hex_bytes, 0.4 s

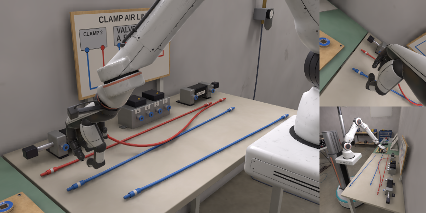R -194 420 714, -1 100 0, -71 -1 70, 11, tips 25 44 154, 25 89 157, 9 62 105, -14 57 94, -30 55 85. Base. Camera 473, 0 34 94, 100 1 0

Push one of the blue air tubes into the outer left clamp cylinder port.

87E7B590C8167DD78BEBD800800800800800800800800800800800800800800800800800800
